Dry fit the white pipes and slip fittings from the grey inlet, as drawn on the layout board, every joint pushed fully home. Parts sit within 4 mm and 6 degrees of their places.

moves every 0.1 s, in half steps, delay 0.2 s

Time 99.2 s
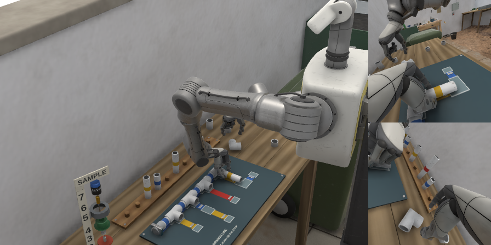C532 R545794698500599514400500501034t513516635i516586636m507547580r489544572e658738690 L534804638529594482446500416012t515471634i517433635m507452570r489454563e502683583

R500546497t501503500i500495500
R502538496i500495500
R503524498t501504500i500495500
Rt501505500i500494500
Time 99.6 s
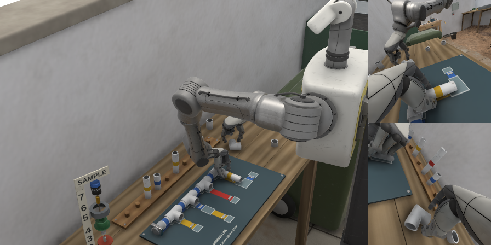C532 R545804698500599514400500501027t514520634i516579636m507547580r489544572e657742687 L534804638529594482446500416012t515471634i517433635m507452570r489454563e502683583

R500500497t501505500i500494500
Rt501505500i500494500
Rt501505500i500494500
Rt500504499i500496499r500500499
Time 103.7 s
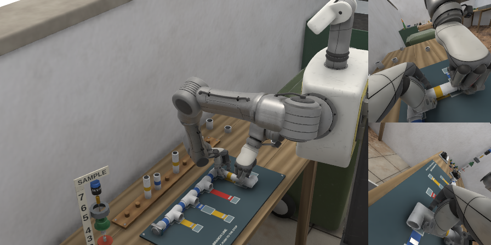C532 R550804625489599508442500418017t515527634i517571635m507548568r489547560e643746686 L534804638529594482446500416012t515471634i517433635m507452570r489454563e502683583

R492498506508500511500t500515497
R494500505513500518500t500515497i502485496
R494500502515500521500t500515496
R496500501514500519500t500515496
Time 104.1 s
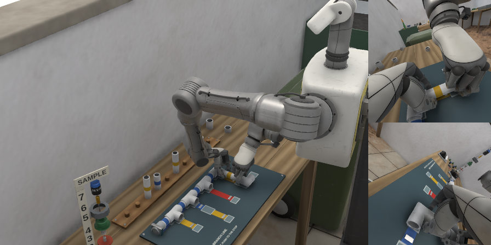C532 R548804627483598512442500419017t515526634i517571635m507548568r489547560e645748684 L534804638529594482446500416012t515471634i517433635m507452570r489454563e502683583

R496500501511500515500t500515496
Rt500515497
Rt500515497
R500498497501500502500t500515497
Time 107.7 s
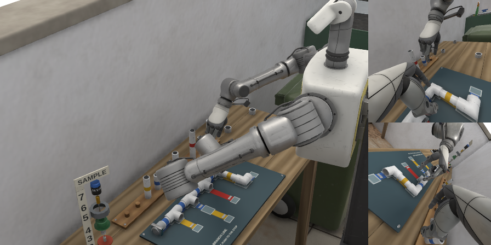C532 R524785676486599508450500414032t513517634i516584636m507547580r490544571e624712712 L526787629534593514539500408029t513480634i516418636m506453580r489457571e490718517

R465496523499462496500 L538502460502462499500e553564464
R466498522499464496500 L538502460502464499500e552558470
R468498521499466496500 L536502464502466499500e553554474
R473498517500468497500 L532500469502468499500e550546481
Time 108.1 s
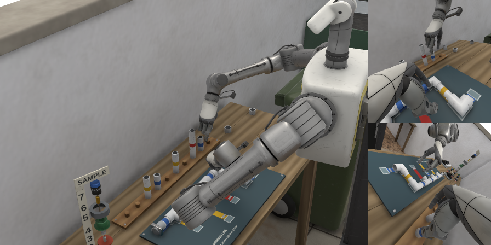C532 R516784683488599503474500404032t513517634i516584636m507547580r490544571e609710711 L532787621530592525564500423029t513480634i516418636m506453580r489457571e502734506

R478496514502474496500 L528500475502474499500
R486496508502482496500 L522500482502484499500
R492498503 L514500492
R500500500 L506500498500498500500
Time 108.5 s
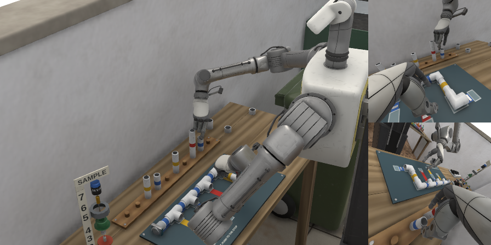C532 R510784687491600500499499400032t513517634i516584636m507547580r490544571e593709707 L538787613524591533581500442029t513480634i516418636m506453580r489457571e514745500

hold
hold
hold
hold
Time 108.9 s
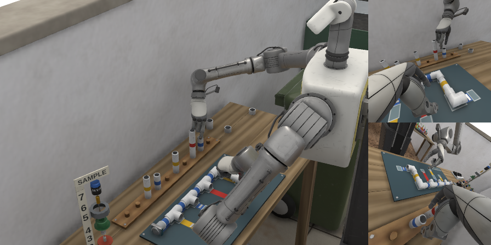C532 R509784687492600500500500400032t513517634i516584636m507547580r490544571e593709706 L539788613523591534583500444029t513480634i516418636m506453580r489457571e515746500

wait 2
L504500499
hold
L502500499
hold
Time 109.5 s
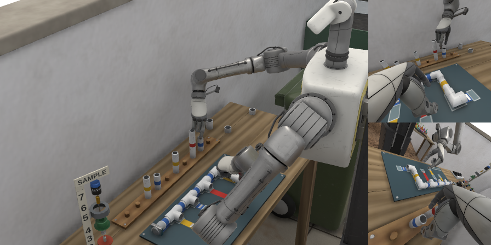C532 R509784687492600500500500400032t513517634i516584636m507547580r490544571e593709706 L539788613523591534582500443029t513480634i516418636m506453580r489457571e515746500

hold
R500512497t500501500i500498500 L511510512t500499500i500502500
R502530499t501505500i500495500 L522526526t501495500i500506500
R502544499i500495500 L525540531t501492500i500509500
R502548499t501504500i500495500 L523548528t501490500i500511500e519520530
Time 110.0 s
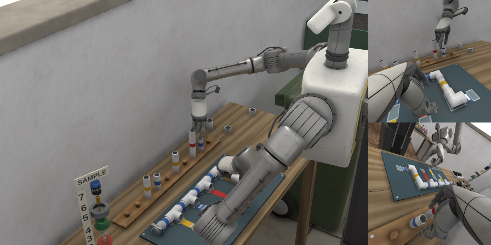C532 R509785687491600500500500400032t513517634i516583636m507547580r490544571e593710706 L540789615523591534582500443029t514480634i516418636m506453580r489457571e516747501

R500542497t501504500i500495500 L515550517t502490500i501511500
R500530497i500495500 L506548505t501491501i500506500
R502514496t501504500i500495500 L506534501t500497500i500505499
Rt501504500i500495500 L505516504t500497500i500503500
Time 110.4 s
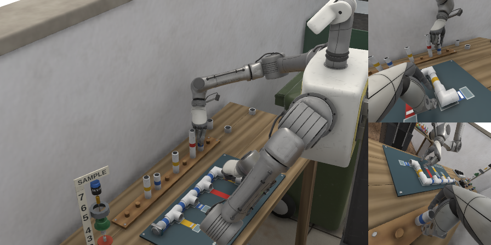C532 R509796688492600500500500400022t514523634i517576636m507547580r490544571e590716702 L544800621523591533582500443010t515468634i517431636m507453580r489457571e522753507

Rt501504500i500495500 L504506502t500498499i500504499
Rt501504500i500495500 Lt500493498i501508498m500500498r500500499
Rt501504500i500494500 Lt500501500i500501500m500500501r500500501
Rt500499500i500494500 Lt500497499i500503499m501500500r500500499
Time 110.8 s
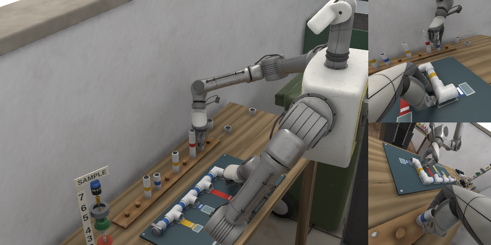C532 R509797687491600500500500400015t515528634i517570636m507547580r490544571e590716702 L545804622523591534582500443003t516464634i517436635m507453580r489457571e523754507

Rt500504499i500495498m499500500 Lt499502501i499496501m500500501r500500501
R502496499t501510497i502490496m500500497r500500497
R502480499t501517496i502487495
R503460498500498500500t501515496i502488496m500500497r500500497
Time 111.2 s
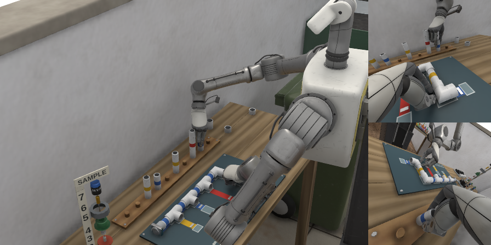C532 R509797687491600500500500400013t515528634i517567636m507547579r490544571e590716702 L545804622523591534582500443001t516463634i517437635m507453580r489457571e523754507

R515450489500494500500t501515496i502487496m500500497r500500497
R530452481499488496500t501515496m500500497r500500497
R548464475501480492500t501514497m500500497r500500497
R560480467502472489500t501514497m500500497r500500497e512482513
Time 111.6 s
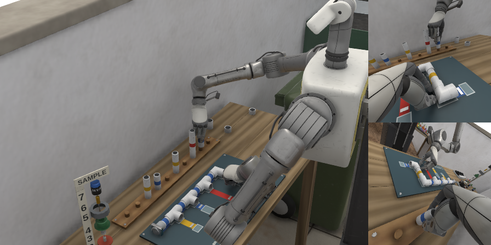C532 R510791687491600500502500400011t515529634i517567635m507548576r490544567e593713704 L545804622523591534582500443003t516464634i517436635m507453580r489457572e523754507

R572496460501468487500t501514497m500500497r500501497e513488511
R580504457502464486500t501514496m500500497r499501497
R582508453502464486500t501514496m500500497
R584510452502464486500t501514496m500500497r500501498
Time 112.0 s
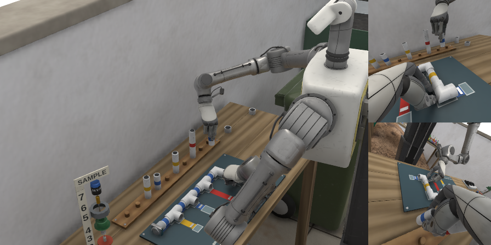C532 R523786681498600500521501402011t515530634i517567635m507548572r490544563e597710708 L545804622523591534582500443003t516464634i517436635m507453580r489457572e523754507

R586510452505462486500t501514497m500501498
R585510454508462487500t501514497r500502499
R584510452508464487500t501514497
R584510452508464487500t501514496
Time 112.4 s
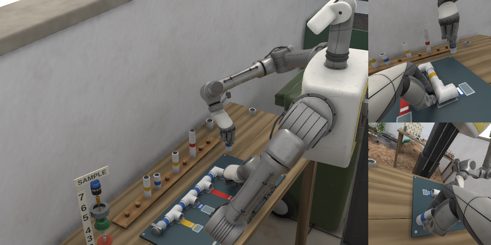C532 R541789672507600504547501412012t515530634i517567635m507548568r489545561e602710709 L545804622523591534582500443003t516464634i517436635m507453580r489457572e523754507

R586510452508462487500t501514496e499508496
R584512452509464489500t501514496e495510494
R572514453509468491500t501514496
R557518456507472493500t501514496
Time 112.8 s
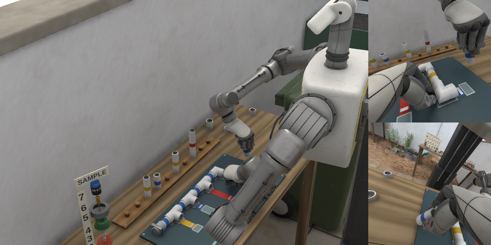C532 R562791661513598515572501430012t515530634i517567635m507549568r489547560e604712709 L545804622523591534582500443003t516464634i517436635m507453580r489457572e523754507

R524522458504484495500t501514496
R494526457500494497500t501514497
R477522458497500500500t501514497
R474514460494500505500t501514497
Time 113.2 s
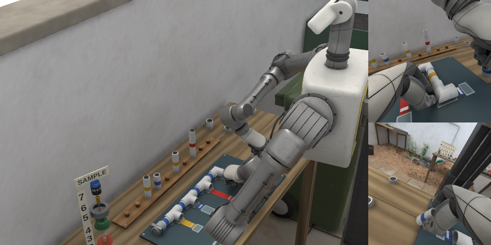C532 R571795653514597521582501443012t515530634i517567635m507549568r489547560e602717706 L545804622523591534582500443003t516464634i517436635m507453580r489457572e523754507

R478512466484500512500t501514496
R487514475477500516500t501514496
R488518477482500513500t501514496
R485522476494500505500t501514496
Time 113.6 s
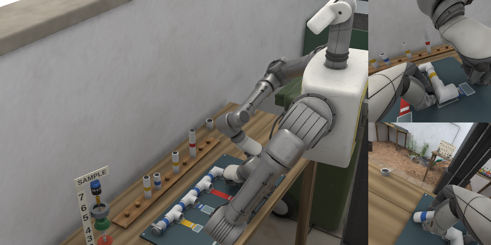C532 R565800644510599513582500443012t515530634i517567635m507549568r489547560e599722702 L545804621523591534582500443003t516464634i517436635m507453580r489457572e523754507

R489516481509500496500t501514496
R493506487519500489500t501514496
R497500492514500492500t501514496
Rt501514496
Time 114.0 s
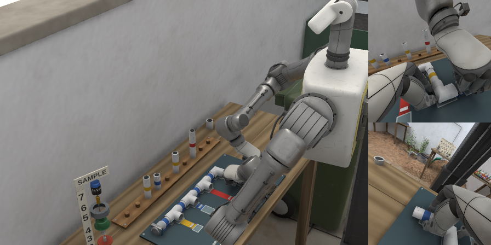C532 R563804641508599511582500443012t515530634i517567635m507549568r489547560e597725699 L545804622523591534582500443003t516464634i517436635m507453580r489457572e523754507

Rt501514496
R503498500500500500500t501514497
Rt501514497
Rt501514497
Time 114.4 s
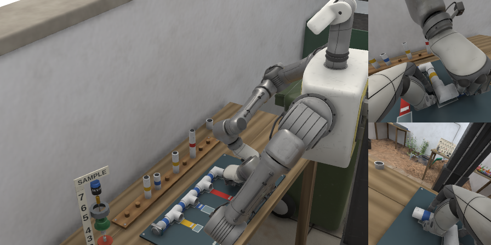C532 R562804640511598517582501443012t515530634i517567635m507549568r489547560e593726697 L545804621523591534582500443003t516464634i517436635m507453580r489457572e523754507

Rt501514496
R499502496500504500500t501514496 L500498500
R497504492500508500500t501514496 L501498502
R496504491t501514496
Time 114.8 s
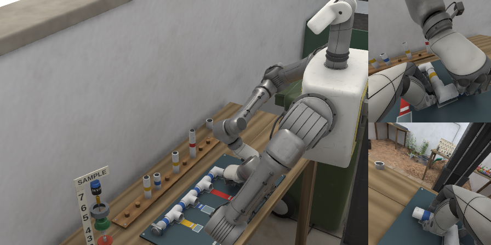C532 R562804640511598517582500443012t515530634i517567635m507549568r489547560e593726697 L545804621523591534582500443003t516464634i517436635m507453580r489457572e523754507

R495502489500502500500t501514496
R492500486t501514496
R494498485t501514496
R494498485t501514497
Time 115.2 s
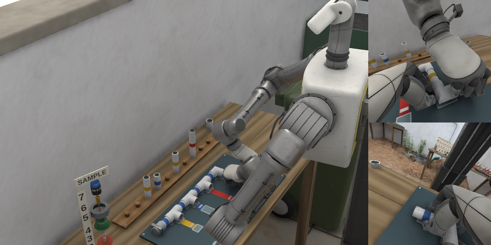C532 R561805638512598517580500440012t515530634i517567635m507549568r489547560e592727696 L545804622523591534582500443004t516464634i517436635m507453580r489457572e523754508

R494498485t501514497
R495498486t501514496
R496498488t501514496i502487496
R497498492t501514496
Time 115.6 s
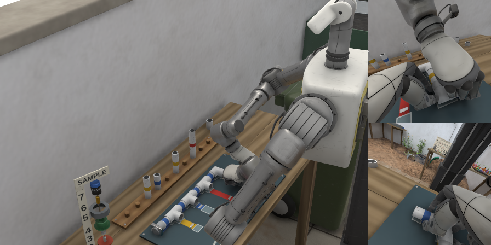C532 R560804636512598517580500440012t515530634i517567635m507549568r489547560e590727694 L545804622523591534582500443004t516464634i517436635m507453580r489457572e523754508

R499498496t501514496
Rt501514496
Rt501514496
Rt501514496
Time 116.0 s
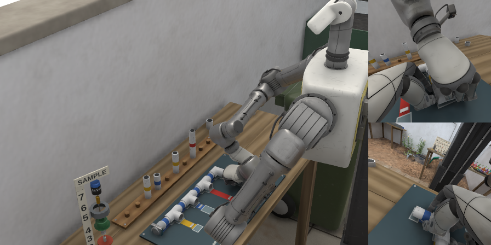C532 R559804634512598517580500440012t515530634i517567635m507549568r489547560e589728693 L545804622523591534582500443004t516464634i517436635m507453580r489457572e523754508

Rt501514497 Lt500499500
Rt500511497i501490497
R502498499498500501500t500504499i500497499
R502498499497500502500t500499500i500501500
R502498499497500502500
Rt500499500 Li500499501
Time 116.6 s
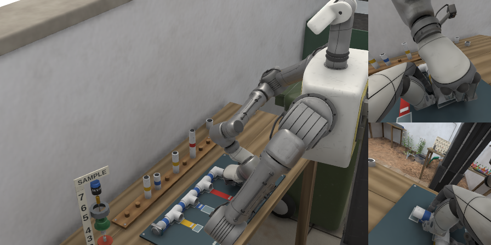C532 R559804634512598515580500440013t515529634i517568635m507549568r489547560e590728694 L545804622523591534582500443003t516463634i517436635m507453580r489457572e523754508

Rt500499500i500501500 Li500499500
Rt500497500i500503500
Rt499494500i500509500m500499503r500499503
R502496499t499491500i500511500m500499506r500497506
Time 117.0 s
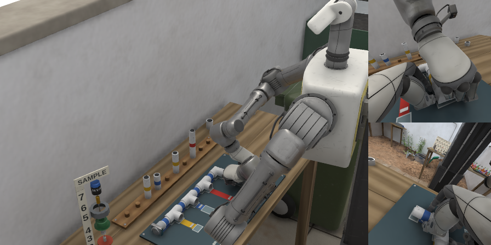C532 R559804634511598515580500440015t515527634i517569635m507549568r489547560e590728694 L545804622523591534582500443003t516463634i517435636m507453580r489457572e523754508

R502480499t498490500i499512500m500500506r500497507
R502460499t498491500i499510500m499500507r500498507
R501448504498502501500m499500506
R501450514495508504500t500498500m500499505r500500503
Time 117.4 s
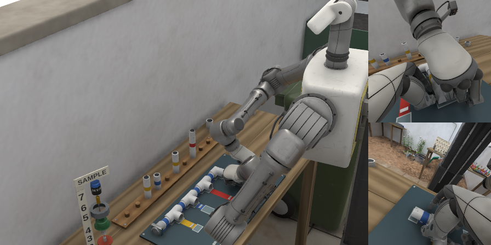C532 R559800634511598515580500440034t513516634i516584636m507548575r489543568e590726695 L545804622523591534582500443003t516463634i517435635m507453580r489457572e523754508

R497466534490516507500
R496484552488522511500r500500501
R493496562486526515500
R495500565485530516500
